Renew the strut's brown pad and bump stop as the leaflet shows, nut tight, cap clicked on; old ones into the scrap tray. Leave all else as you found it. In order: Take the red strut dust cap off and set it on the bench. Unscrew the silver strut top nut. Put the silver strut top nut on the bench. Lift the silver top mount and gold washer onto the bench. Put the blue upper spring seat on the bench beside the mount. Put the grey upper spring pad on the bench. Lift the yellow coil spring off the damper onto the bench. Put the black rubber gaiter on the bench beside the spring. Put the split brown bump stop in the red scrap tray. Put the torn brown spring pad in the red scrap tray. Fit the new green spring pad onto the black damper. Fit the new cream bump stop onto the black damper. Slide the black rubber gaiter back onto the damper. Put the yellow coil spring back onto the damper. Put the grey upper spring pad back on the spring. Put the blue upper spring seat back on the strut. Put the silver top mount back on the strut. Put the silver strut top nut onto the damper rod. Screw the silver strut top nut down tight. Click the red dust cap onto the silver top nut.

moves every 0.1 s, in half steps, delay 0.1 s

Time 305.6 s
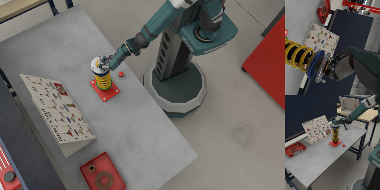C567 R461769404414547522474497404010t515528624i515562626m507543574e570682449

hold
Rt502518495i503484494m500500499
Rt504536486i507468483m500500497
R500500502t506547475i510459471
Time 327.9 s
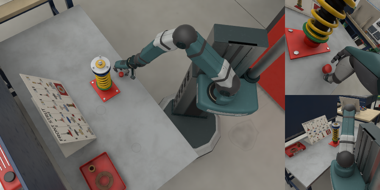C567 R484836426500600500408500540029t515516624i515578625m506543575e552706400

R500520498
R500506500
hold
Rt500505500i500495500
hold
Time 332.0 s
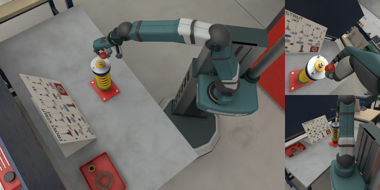C567 R463758407500600500403500524013t515526624i515565625m506544563e576683383

R482512481
R494504491500498502500
hold
hold
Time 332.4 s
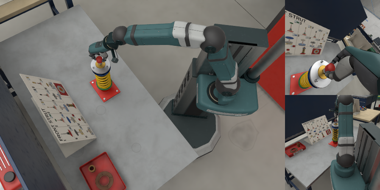C567 R459761404500600500402500522013t515526624i515565625m506544563e572685382

hold
hold
R500500500
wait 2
R500512500t503531488i505472488m500501500
R498522500t503534486i506469486
R498530500t504535485i506467485
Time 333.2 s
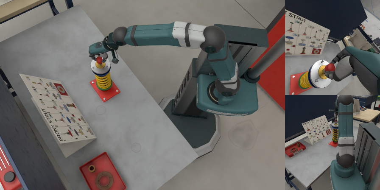C567 R459762404500600500402500522013t515527624i516565625m506545563e572685382

R500530500
R502526500t505534486
R500524500
R498524500
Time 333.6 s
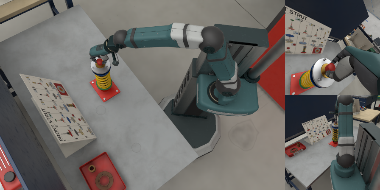C567 R460767404500600500402500522012t514528624i515565625m506545563e570686383

R498516500
R498516500
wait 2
R498510500
R498504500
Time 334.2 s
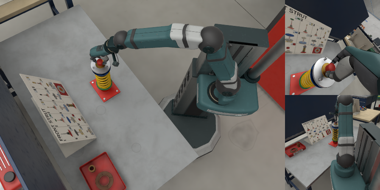C567 R459768404499600501402499522013t514527624i515564625m506545563e570686383

R498498500
R498494500
R498494500
hold
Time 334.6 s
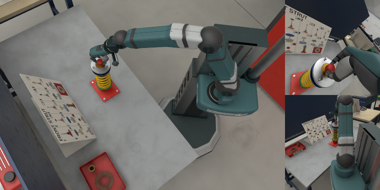C567 R459767404500600500402500522013t514527624i515564625m506545563e570686383

hold
Rt502519495i503483495
Rt500501500i500499500
Rt500498500i500502500
Rt500497500i500504500
Rt501491500i500511500m500500502
R500498500t501490500i500511500m500498506
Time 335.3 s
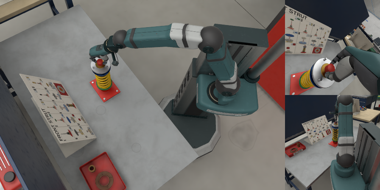C567 R459767404500600500402500522018t514523624i515566625m506545563e570686383

Rt501493500m500498507
Rt500498500i500503500m500499507
Rt500501500m500500505
Rm500500504
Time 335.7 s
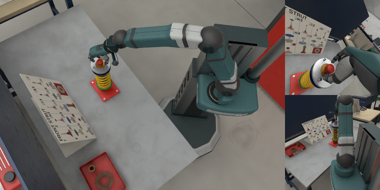C567 R459766404500600500402500522030t515515624i515577625m506543570e570686383

R500492500
R500474500t500501500
R504450499
R512424498
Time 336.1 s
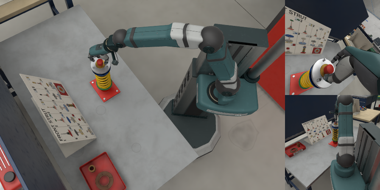C567 R459764404500600500402500522029t515516624i515577625m506543574e571685382

R529420494
R555432488
R580454483500502498500
R600468479
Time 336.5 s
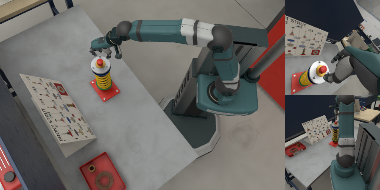C567 R465750403499600501402499522029t515516624i515577625m506543574e579681380

R610478479
R610482479
R594486480
R566490485
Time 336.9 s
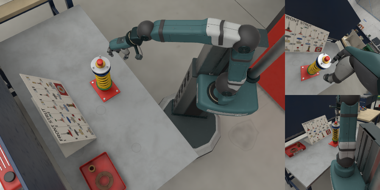C567 R486744399499600500403499523029t515516624i515577625m506543574e600674376

R539496492
R516498497
hold
hold
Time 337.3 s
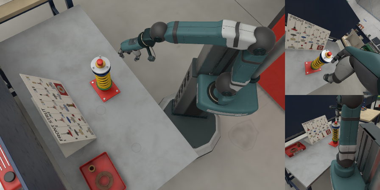C567 R496743397500600500403500523029t515516624i515577625m506543574e610673373

hold
hold
hold
hold
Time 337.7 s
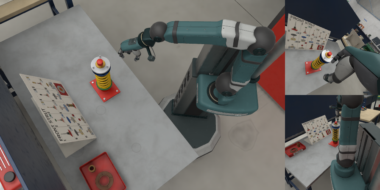C567 R496743397500600500403500523029t515516624i515577625m506543574e609673374

hold
hold
hold
hold
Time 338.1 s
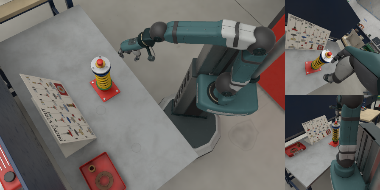C567 R496743397500600500403500523029t515516624i515577625m506543574e609673374

done
